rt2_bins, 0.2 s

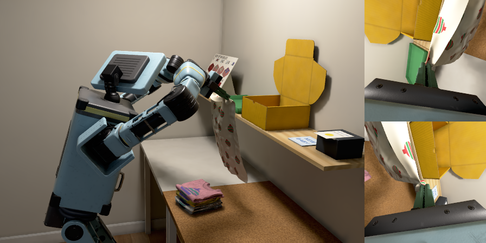R 551 -114 1354, 82 0 -57, 57 1 82, 1. L 550 140 1353, 82 0 -57, -57 1 -82, 3. Base. Camera -18 -1530 1636, 24 94 -25, 97 -25 1

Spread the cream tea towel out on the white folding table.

0 128 128 128 128 128 128 255 128 128 128 128 129 128 242 123 128 128
